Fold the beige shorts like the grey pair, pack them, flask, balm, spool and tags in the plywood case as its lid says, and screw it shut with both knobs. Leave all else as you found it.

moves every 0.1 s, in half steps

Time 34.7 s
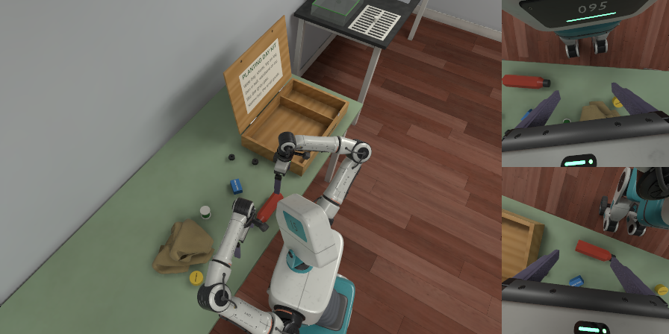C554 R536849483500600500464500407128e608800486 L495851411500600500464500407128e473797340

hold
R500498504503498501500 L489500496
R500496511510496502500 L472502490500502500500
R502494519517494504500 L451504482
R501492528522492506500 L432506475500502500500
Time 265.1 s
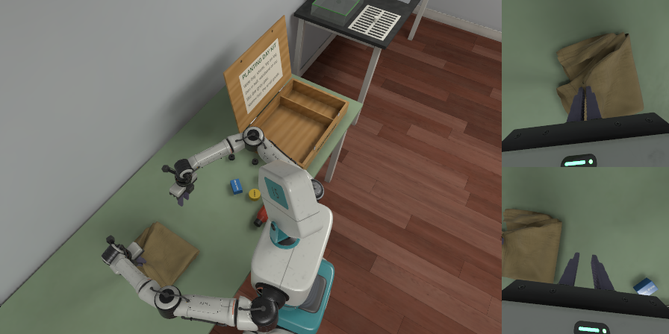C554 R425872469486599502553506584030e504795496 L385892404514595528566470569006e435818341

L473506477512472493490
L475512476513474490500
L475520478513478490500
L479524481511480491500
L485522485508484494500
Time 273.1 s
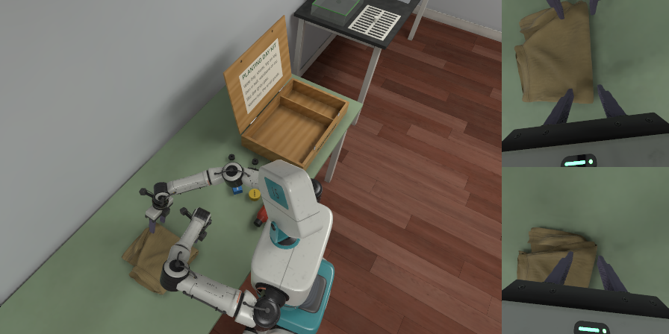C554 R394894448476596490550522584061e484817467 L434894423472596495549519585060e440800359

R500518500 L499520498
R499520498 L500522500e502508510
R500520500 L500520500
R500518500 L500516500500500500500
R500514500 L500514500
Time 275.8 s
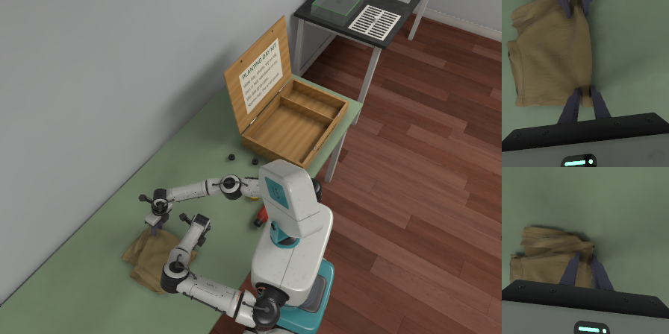C554 R392903446476596489549522584029e482823456 L432902421471596495549519585027e439804358

R497504493 L495502493500500500490
R497506493500500500490 L495502493500500500490
R498504494500500500490 L498502494498500501490
R498504496500500500492 L498504496498500501490
R499506498500500500493 L499506498499500498493
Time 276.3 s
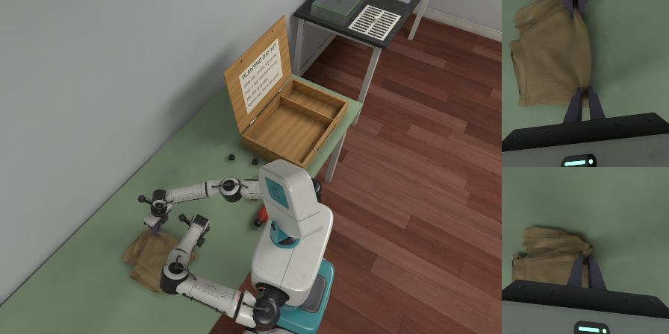C554 R391902445476596489549522584011e482823454 L431902420471595495549520585014e439803357

R499508498500500500494 L501506497499500498493
R499506498499500498494 L501506497499500498494
R500506500499502498495 L501506497499500498494
L501506497499500498494
hold
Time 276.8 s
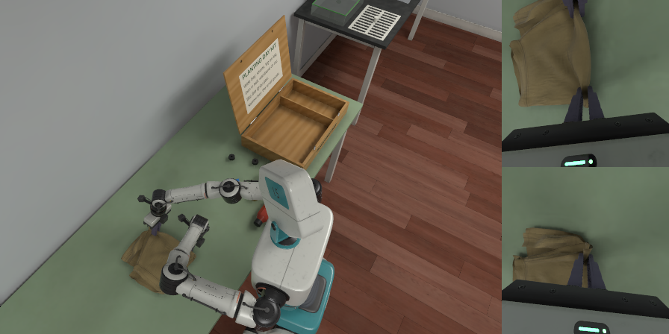C554 R391902444476596489550522584010e481823452 L431901419471596495549519585012e439803357

hold
hold
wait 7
R499498498 L501496497500500500500
R498486496503500501500 L500486496
R500474496503500503500 L500474496503500501500
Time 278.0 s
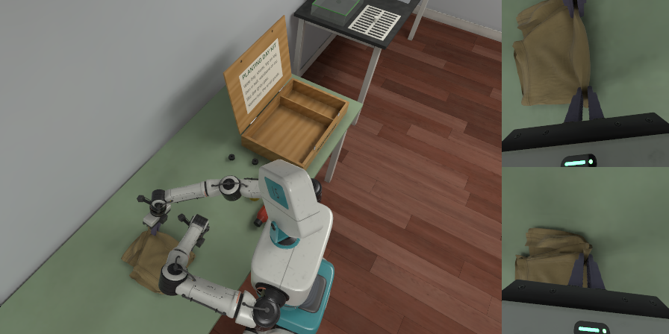C554 R391900444475596490550521584008e481822455 L431899419471596495549519585012e439802356

R501464497503500503500 L498464496
R499456498503500503500 L498456494503500501500
R498452496503500503500 L497454493504500500500
R498450496503500503500 L497452493505500502500
R498452496503500503500 L498452494
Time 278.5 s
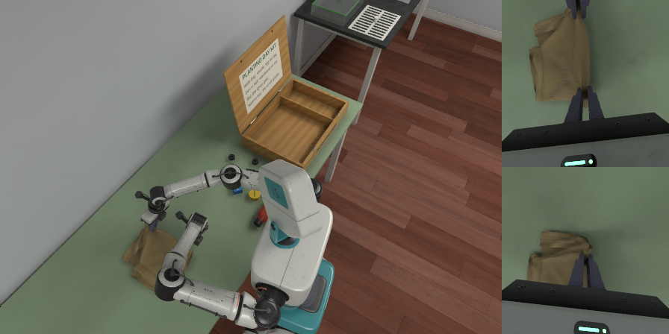C554 R391887443472596494549520585008e482813463 L430887417469595499549517586012e438795350

R498452496502500504500 L498452494503500501500
R498452496502500504500 L498454494503500503500
R498454496503500503500 L497456493503500503500
R498460496503500503500 L498460494503502501500
R498468496 L498468496
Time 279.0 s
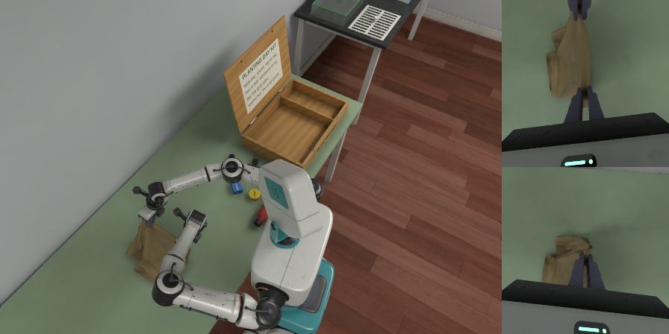C554 R391875442470595496549519585008e483806465 L430875415468595502549515586012e438788344

R499476498501500502500 L499478498501500502500
R499486498 L499488498
hold
hold
hold
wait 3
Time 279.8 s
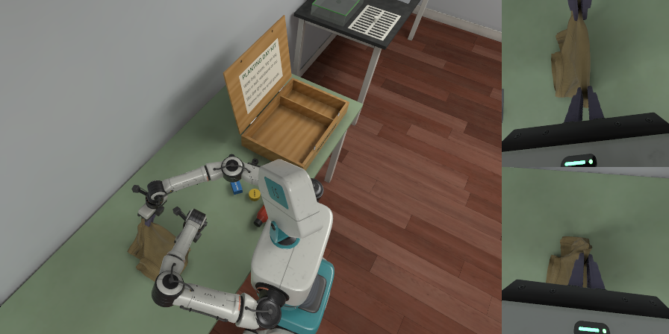C554 R391873441469595496549519585008e483804465 L429873415467595502549515586012e439787343

L500498500502500499500
hold
L502500499
hold
hold
R500500500
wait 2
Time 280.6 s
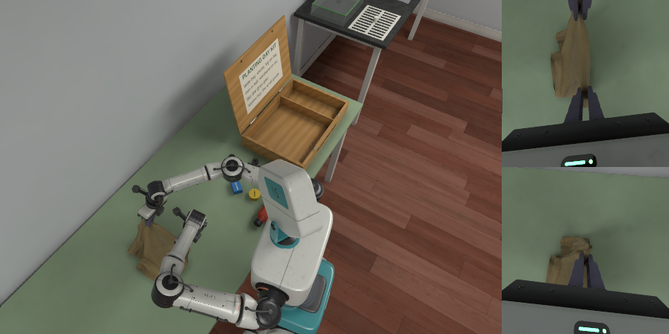C554 R391873441469595496549519585008e483804465 L430873415468595503549514586012e438787342

hold
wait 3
R498490496501500502500 L500490500
R497480493 L499480498498500501500
R495470489 L500470496
R494464487 L500464496
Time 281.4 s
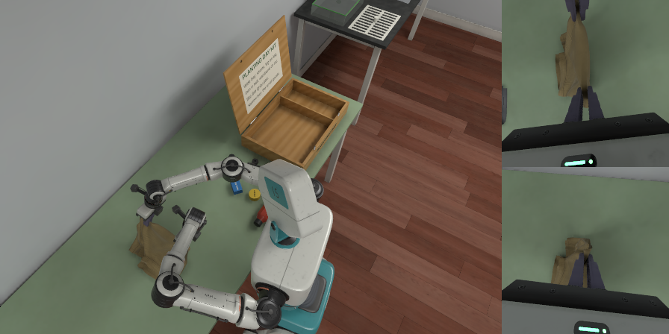C554 R390868440469595496548519585008e483802464 L429868415468595502549515586012e439785342

R494460487503500501500 L499458494499500503500
R497456488 L499456494e512472493
R498454490501500502500 L499454494498498501500
R499456494 L499454494498498501500
R499456494501500502500 L500456496
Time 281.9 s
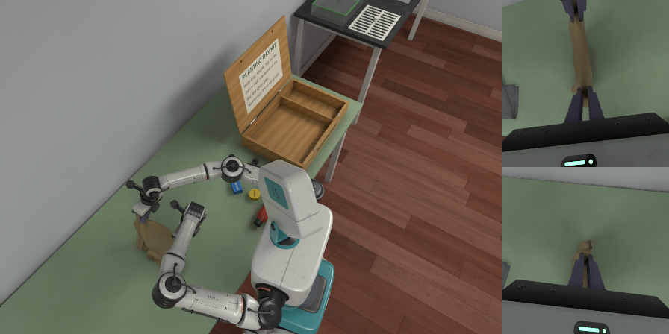C554 R389856437468595497548519586008e483797460 L429856413466594501548516586012e442779339

R500456496501500502500 L501456493498500501500
R501454497 L501454493496500502500
R504456498501500502500 L501454493
R502454499501502502500 L499456494497502503500
R504454500499506503500 L499454494497506503500
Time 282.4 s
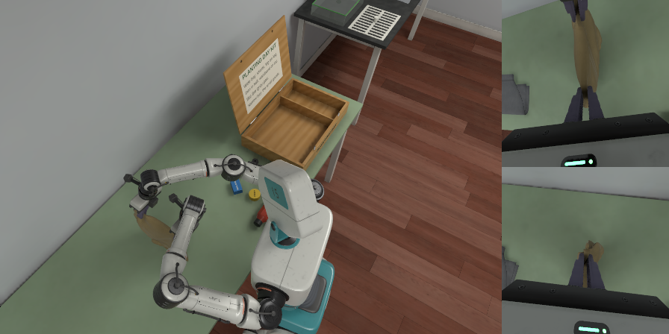C554 R390843436467594498549519585008e484791458 L429843411465594499549519585012e444773337

R509454505497510503500 L501454493496510502500
R514454512494514502500 L503454492496514502500
R519454514494516502500 L501452493494516502500
R523454518494518502500 L501454493494516502500
R524456520494518502500 L502456495494516502500
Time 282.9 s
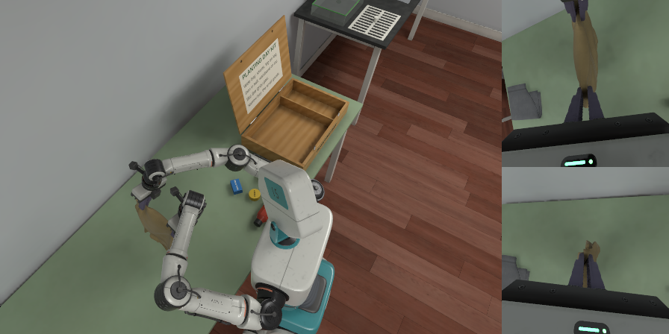C554 R394832439464593499559524577008e488784464 L430832409463593501559523577012e446769334

R525458522494516501500 L499458494494516502500
R525462522494520501500 L498462494495520504500
R525466524494524502500 L497466497495524504500
R526468526494526502500 L493468499495526504500
R527468528494528502500 L489468500495526504500
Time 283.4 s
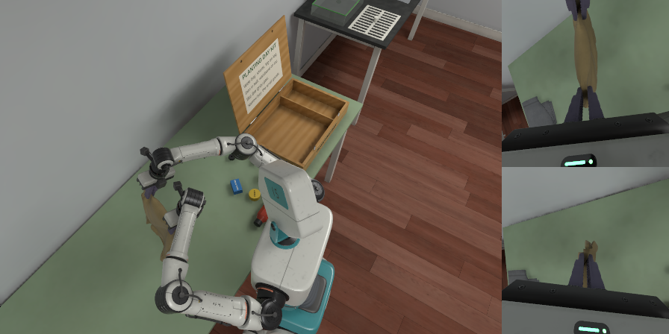C554 R402821447462593502575530559008e494777472 L429821408461592505574529560012e448767331

R529470527494528502500 L487470501494528502500e505492487
R531474526494528502500 L486472502494528502500
R531476526494528502500 L486474504495526504500
R528478525494528502500 L487478506497526503500
R527478523494526502500 L485480506498528505500
